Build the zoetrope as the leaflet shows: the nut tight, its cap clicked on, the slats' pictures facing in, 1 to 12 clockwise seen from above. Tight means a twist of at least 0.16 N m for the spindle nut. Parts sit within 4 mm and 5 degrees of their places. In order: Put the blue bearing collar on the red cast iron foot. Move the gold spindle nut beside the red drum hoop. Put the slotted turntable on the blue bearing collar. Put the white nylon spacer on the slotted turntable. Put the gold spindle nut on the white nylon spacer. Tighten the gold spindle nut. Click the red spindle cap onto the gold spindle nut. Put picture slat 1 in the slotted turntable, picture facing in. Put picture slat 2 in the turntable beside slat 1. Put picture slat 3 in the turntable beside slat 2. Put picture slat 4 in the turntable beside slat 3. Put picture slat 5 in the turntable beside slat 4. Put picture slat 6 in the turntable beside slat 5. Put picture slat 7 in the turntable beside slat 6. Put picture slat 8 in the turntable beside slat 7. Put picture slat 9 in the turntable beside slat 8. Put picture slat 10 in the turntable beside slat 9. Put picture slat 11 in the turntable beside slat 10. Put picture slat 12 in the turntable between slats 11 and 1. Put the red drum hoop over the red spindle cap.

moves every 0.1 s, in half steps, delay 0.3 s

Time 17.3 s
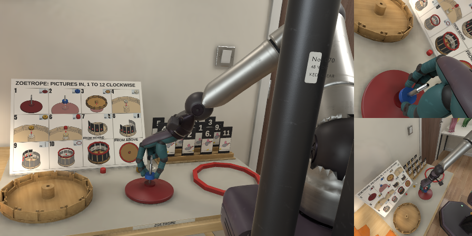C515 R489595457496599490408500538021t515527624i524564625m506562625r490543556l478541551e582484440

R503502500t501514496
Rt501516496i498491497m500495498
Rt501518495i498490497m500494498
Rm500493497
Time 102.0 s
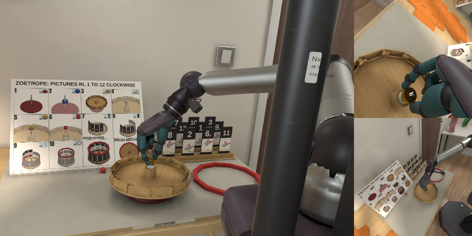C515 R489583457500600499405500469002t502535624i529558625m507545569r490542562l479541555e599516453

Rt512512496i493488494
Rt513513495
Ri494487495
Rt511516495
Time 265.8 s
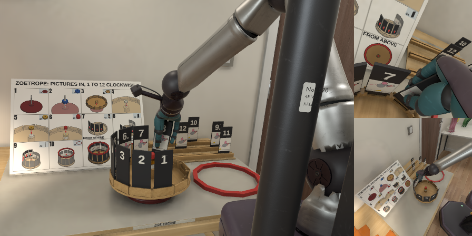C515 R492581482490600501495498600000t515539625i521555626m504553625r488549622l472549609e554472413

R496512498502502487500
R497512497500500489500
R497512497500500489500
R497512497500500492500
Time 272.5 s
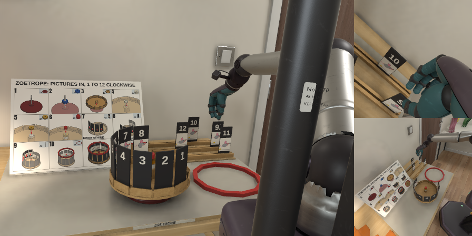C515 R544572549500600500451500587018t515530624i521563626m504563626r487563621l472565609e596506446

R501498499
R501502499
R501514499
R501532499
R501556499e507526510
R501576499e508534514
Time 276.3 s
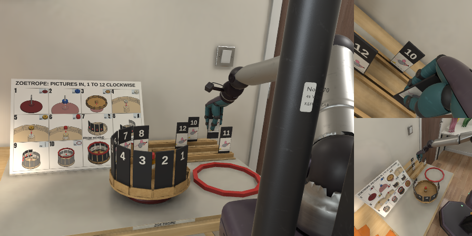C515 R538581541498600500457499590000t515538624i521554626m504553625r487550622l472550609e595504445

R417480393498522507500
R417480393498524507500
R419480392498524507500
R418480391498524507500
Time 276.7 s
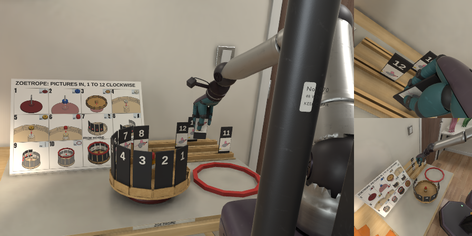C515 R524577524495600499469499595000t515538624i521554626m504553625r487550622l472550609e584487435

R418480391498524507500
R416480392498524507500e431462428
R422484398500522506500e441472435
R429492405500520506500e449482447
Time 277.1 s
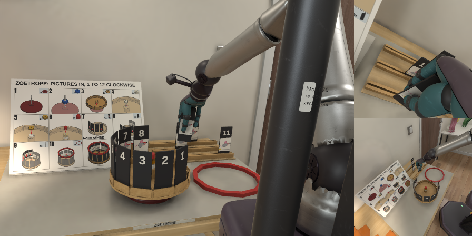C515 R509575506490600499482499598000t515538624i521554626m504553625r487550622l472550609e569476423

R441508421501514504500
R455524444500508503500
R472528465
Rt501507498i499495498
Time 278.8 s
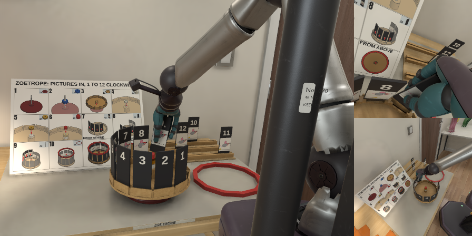C515 R491577483487599504499496600000t515538624i521554626m504553624r487550622l472550609e550470408

R503510497500502500500
R506508497500504500500
R510506496
R513504496501506499500
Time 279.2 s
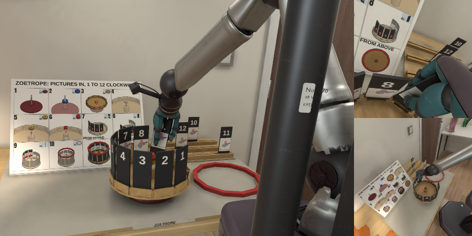C515 R491579483487599504499496600000t515538624i521554626m505553625r487550622l472550609e549471408

R513502496501506499500
R507502496502506493500
R502504496502504490500
R496508496502502487500
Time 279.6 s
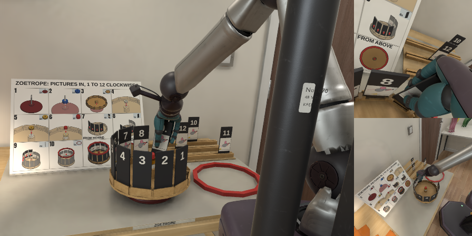C515 R492581483488599504502496600000t515538624i521554625m505553625r487550622l472550609e548471408

R494510497502500487500
R497512497502500487500
R496512498500500489500
R496512498500500489500
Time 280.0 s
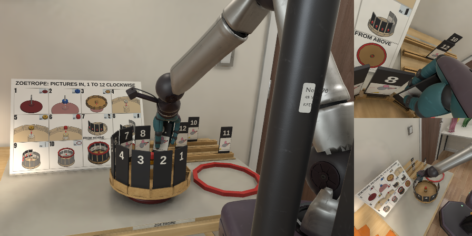C515 R492582483493600506504495600001t515538624i521554626m505553625r487550622l472550609e546472408

R497512497500502489500
R499510499
R500506497
hold
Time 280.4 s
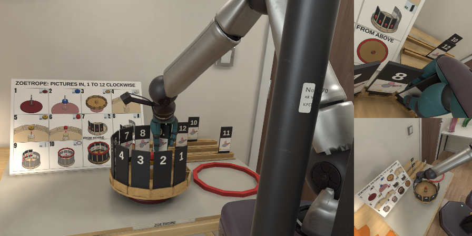C515 R491584483500600506503494600001t515538624i521554626m505553625r487550622l472550609e544474410

hold
hold
R496498498500492500500
R489498500500486500500
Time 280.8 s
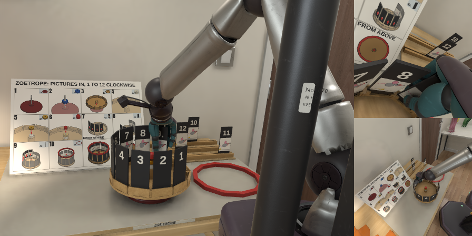C515 R491585483503600506504494600001t515538624i521554625m505553625r487550622l472550609e542475411

R480498500500476500500
R473498498500468500500
R469498496500462500500
R468498492500460500500
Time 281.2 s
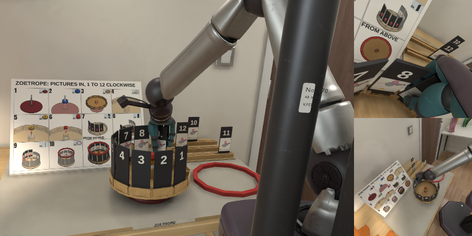C515 R490585483502600506499494600001t515538624i521554626m505553625r487550622l472550609e542475411

R468498492500460500500
R468498489501460501500
R469498488501460501500
R469498485501462501500
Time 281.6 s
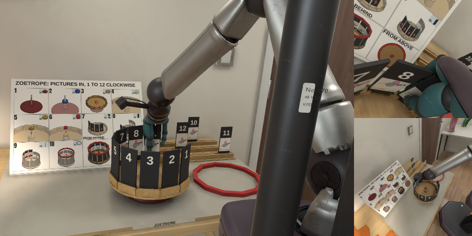C515 R484585482502600506476494597000t515538624i521554626m505553625r487550622l472550609e543475412

R473498487499468501500
R480498488499474501500
R490498493
hold
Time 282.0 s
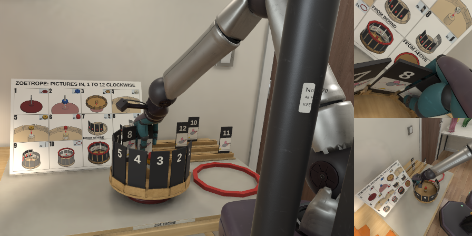C515 R479585481500600507457494590000t515538624i521554626m505553625r487550622l472550609e545475413

hold
hold
hold
Rt501503499i500497499
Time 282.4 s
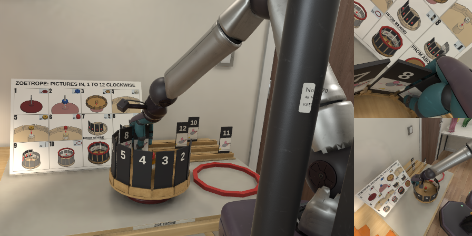C515 R477585480499600506449494586000t515538624i521554626m505553625r487550622l472550609e546476415

Rt500499500i500499500r500499500
Rt500498500i500502500m500502500r500502500l500502500
Rt500496500i500504500m500505500r500505500l500505500
Rt500493500i500510500m500509500r500511500l500513500
Rt500495500i500508500r500508499l500511500
Ri500505500m500505501r500509500l500507500
Ri500501500r500505500l500504500
Rl500503500
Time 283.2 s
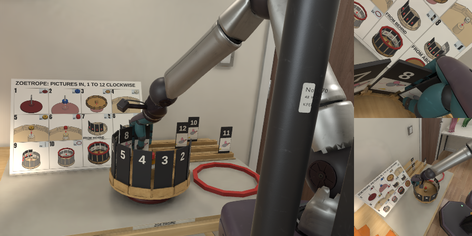C515 R477585480499600506450494586009t515533624i521558626m505558625r487555622l472556609e546476415

hold
hold
R501478499
R500454497m499500500
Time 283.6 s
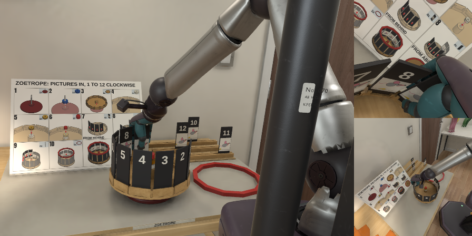C515 R477585480499600506450494586017t515531624i521563626m505563625r487563622l472564609e546476415

R501418499
R503390497e563474487
R504372499500498500500
R507366504
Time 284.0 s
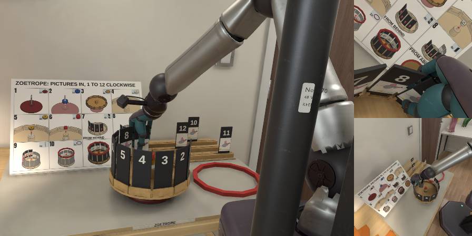C515 R477582479499600506450494586017t515530624i521563626m504563625r487564622l472566609e548475414

R518380527
R533402554499500499500
R549446583
R560484603497502500500
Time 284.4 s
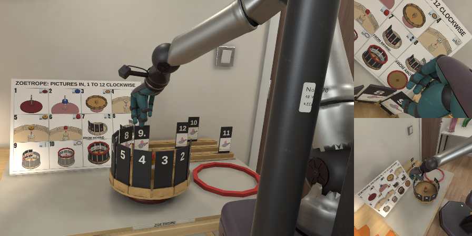C515 R477561480499600507449494586017t515530624i521563626m504563625r487564622l472566609e558470411

R565514612497502500500
R567526616497502500500
R567532616e534552579
R567532616497500500500e534558579
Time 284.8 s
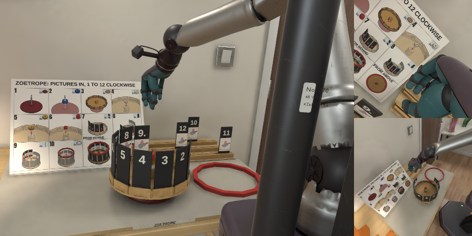C515 R484553494500600505450495586017t515530624i521563626m504563625r487564622l472566609e565471414

R568534615e532564577
R568532615499502501500e527568574
R567534613499502501500e525574573
R567532616e521580571
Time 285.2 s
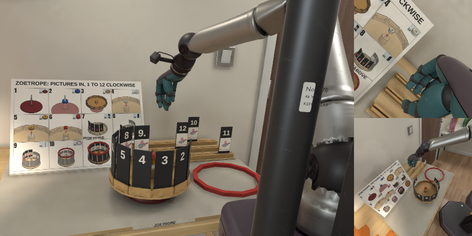C515 R495558514500600503450497586017t515530624i521563626m504563625r487564622l472566609e570479427

R568534615499502499500e514588570
R568532615
R567532613497502500500
R564530610
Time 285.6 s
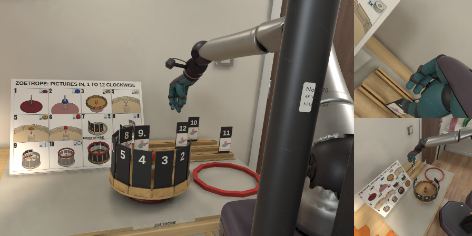C515 R506564533500600502451498587017t515530624i521563626m504563625r487564622l472566609e574490439

R555528592
R542522570
R527512540
hold
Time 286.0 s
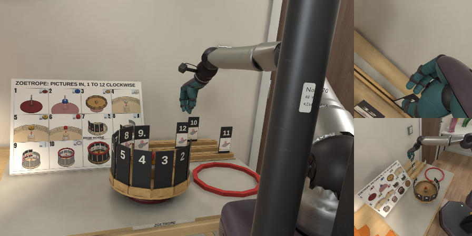C515 R516569552500600500451500587017t515530624i521563626m504563625r487564622l472566609e574507450

hold
hold
hold
R503514497500502500500
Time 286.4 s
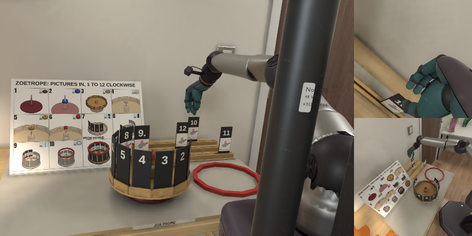C515 R520572559500600500451500587017t515530624i521563626m504563625r487564622l472566609e571517454

R506534497
R506560497
R506580497
R503592497
R503594497
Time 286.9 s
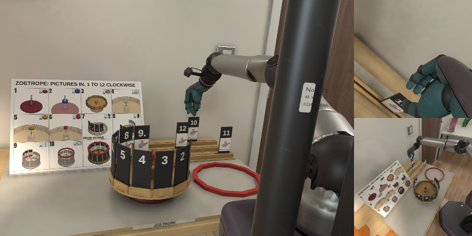C515 R521575559500600500452500588017t515530624i521563626m504563625r487564622l472566609e571518455

R502582496500500500500
R502564496
R503540497
hold
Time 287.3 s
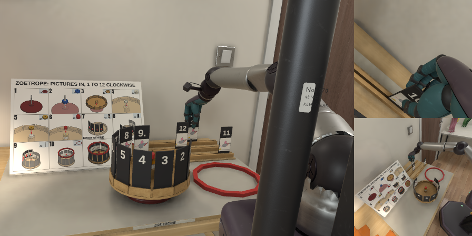C515 R521590559500600500452500588017t515530624i521563626m504563625r487564622l472566609e572524456

R501504499
Rt500505500i500494500m500495500r500495500l500495500
hold
Rt500505500i500493500m500494500r500495500l500495500
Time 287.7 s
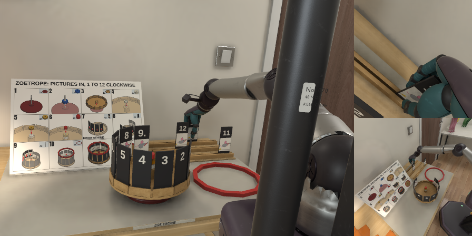C515 R521597559500600500452500588017t515530624i521563626m504563625r487564622l472566609e572526457

Rt499505500i500493500m500494500r500495500l500495500
Rt499504500i500493500m500494500r500495500l500495500
Rt500505500m500494500r500495500l500495500
Rt500503499i500496498m501499499r500492500l500492500
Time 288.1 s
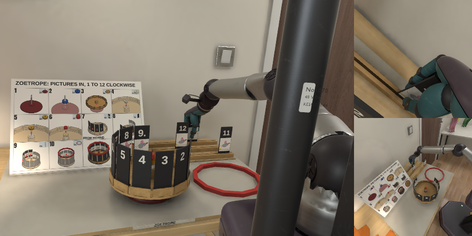C515 R521597559500600500452500588008t516535624i521558626m504558626r487559622l472561609e572526457

Rt501507497i499495497
Rt501508497
Rt501509497i499493498m500498499l501498500
Rr501498499
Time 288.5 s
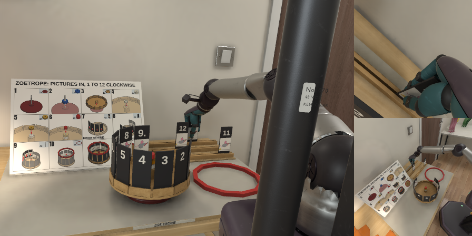C515 R521596559500600500452500588001t515537625i521554627m504552626r487552622l472554609e572526457

hold
hold
R502476496
R502450496
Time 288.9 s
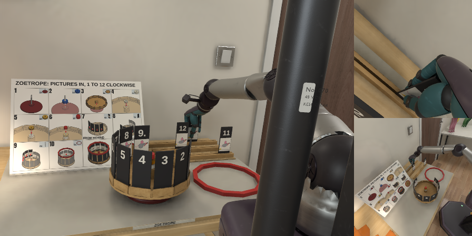C515 R521597559500600500452500588000t515538624i521554626m504552625r487549622l472549609e572526457

R503410497
R503384497
R497366489499502501500e496454484
R492364474499504501500
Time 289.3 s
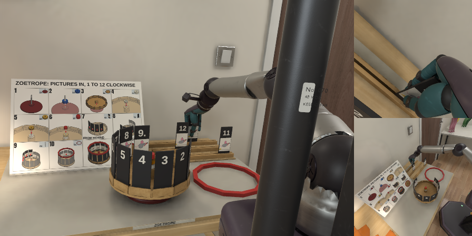C515 R521592559500600500452500588000t515538624i521553626m504552625r488549622l473549609e572523456

R480384444497510503500
R469412413498516504500
R460448386497520506500
R456474370497524506500
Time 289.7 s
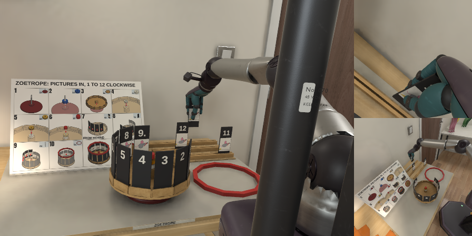C515 R520574558500600500453500588000t515538624i521553626m504552625r488549622l473549609e572516454

R456492365497524506500
R455500363497524506500e481402416
R455500363498524507500e471412414
R455500363497526508500e464422413
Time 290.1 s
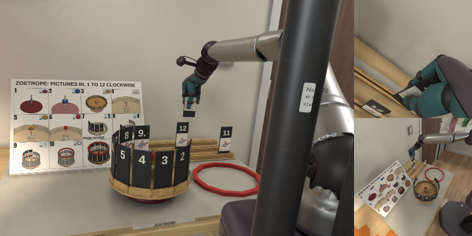C515 R514563542497600499462500593000t515538624i521553626m504552625r488549622l473549609e575496443

R455500363498526507500
R455500363498526507500
R454504365498524507500
R455512369498524507500
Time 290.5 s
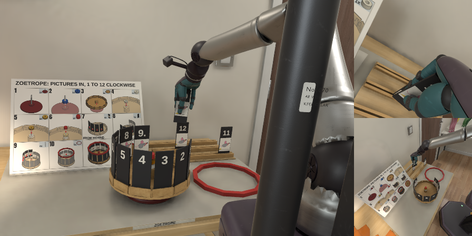C515 R506563520493600499475499597000t515538624i521553626m504552625r488549622l473549609e571480429

R461536387498520507500
R468560409498516504500
R473568437
R477560458e463510505
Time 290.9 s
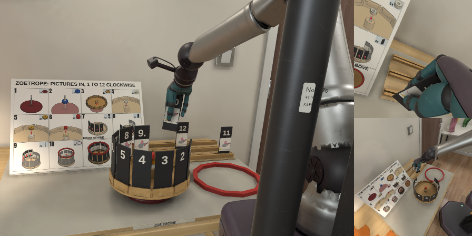C515 R497564495488599500491499600000t515538624i521553626m504552625r488549622l473549609e560469410

R485536476500502500500t500508498m500499500r500499500e477508508
hold
R500504494
hold
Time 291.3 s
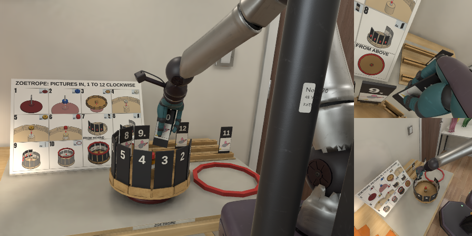C515 R492574485487599500496500600000t515538624i521553626m504552625r488549622l473549609e555470409

hold
hold
hold
R501498499501502501500
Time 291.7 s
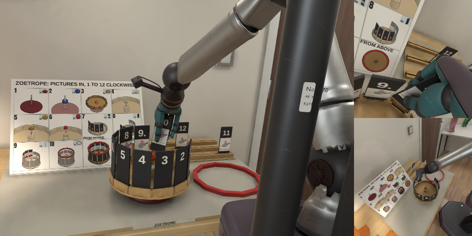C515 R491576484487599500497500600000t515537625i521553626m504552625r487549622l473549609e553470410

R503498497504504502500
R503502497507504502500
R503506497
R503510497
R503512497
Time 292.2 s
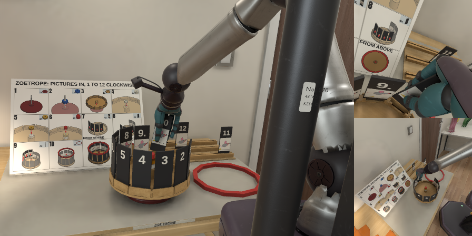C515 R491576484487599501498499600000t515537625i521553626m504552625r487549622l473549609e553470409

R504512496
R504512499
R503512497
R503510497500502500500
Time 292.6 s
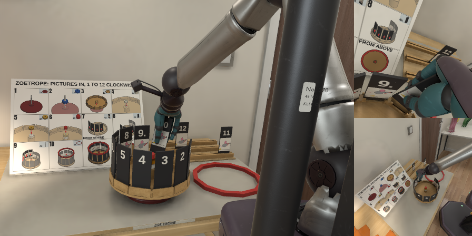C515 R491578484486599503499497600000t515537625i521553626m504552625r487549622l473549609e551470409

R506508497500504500500
R510504496500504500500
R513504496500506500500
R510502496501508499500
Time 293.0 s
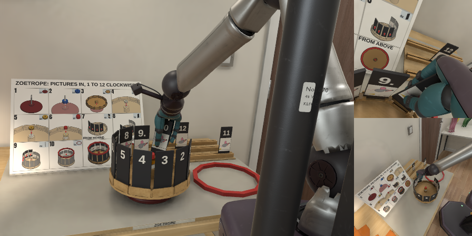C515 R492580484486599503499497600000t515537625i521553626m504552625r487549622l473549609e550471409

R507504496500506494500
R502506496500502489500
R496508496500500486500
R494508497502500487500
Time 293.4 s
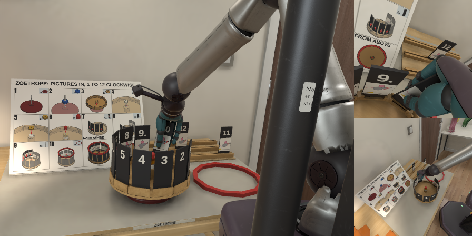C515 R493581483487599504503497600000t515537625i521553626m504552625r487549622l473549609e549471409

R494510497502502487500
R497512497502502490500
R497512497500500489500
R497514497500500489500
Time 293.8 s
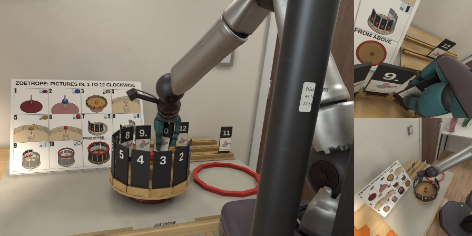C515 R493583483495600504503496600000t515537625i521553626m504552625r487549622l473549609e546473410

R499510499
R499506499
hold
hold
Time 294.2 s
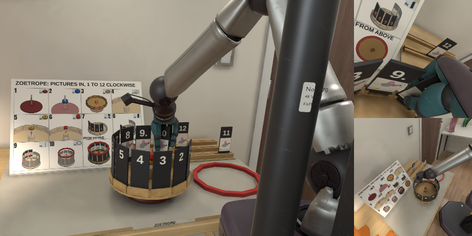C515 R492585483501600504504496600000t515537625i521553626m504552625r487549622l473549609e544474411

R496498498500494500500
R489498500500486500500
R479498498500474500500
R473498498500466500500
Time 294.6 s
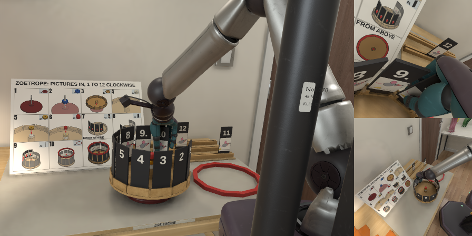C515 R492586483502600504503495600000t515537625i521553626m504552625r487549622l473549609e543475412

R469498496500462500500
R466498496501460501500
R465498492501460501500
R465498489501460501500
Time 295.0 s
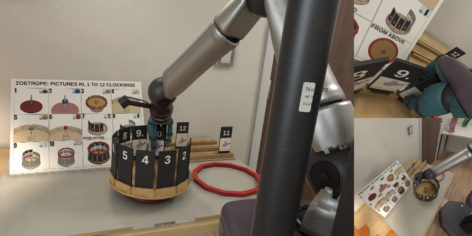C515 R488586483501600504489496599000t515537625i521553626m504552625r487549622l473549609e544475412

R466498488500460500500
R469498488500460500500
R472498488500466500500
R480498491500474500500
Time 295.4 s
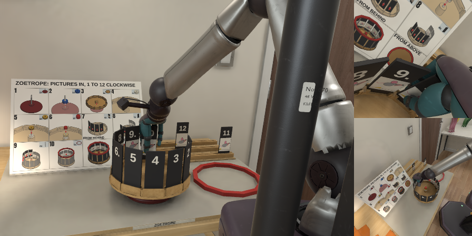C515 R482586482500600505467495594000t515537625i521553626m504552625r487549622l473549609e545475414

R487498493500484503500
hold
hold
hold
